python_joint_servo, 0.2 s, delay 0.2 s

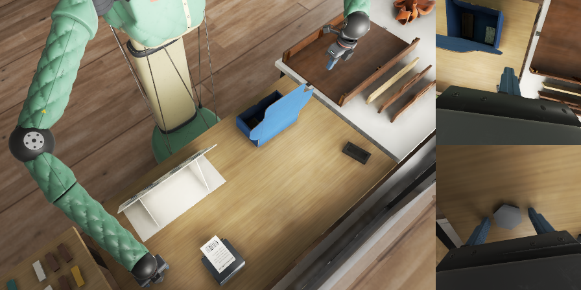R joints 75 50 -118 65 98 -50 7, 824 -570 12, 0 0 -100, -14 99 0, 81. L joints 95 73 -111 116 96 -75 42, 620 418 313, -14 -14 -98, -4 99 -14, 0. Torso joints 902. Base. Camera 1163 -440 1333, -43 25 -87, 57 82 -5
right.servo_j([1.312, 0.866, -2.053, 1.131, 1.717, -0.877, 0.115])
right.gripper.move(0.081)
left.servo_j([1.662, 1.276, -1.937, 2.020, 1.670, -1.308, 0.734])
left.gripper.move(0.000)
torso.move(0.902)
base.move(0.000, 0.000, 0.000)

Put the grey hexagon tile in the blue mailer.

right.servo_j([1.312, 0.866, -2.051, 1.130, 1.718, -0.881, 0.113])
right.gripper.move(0.032)
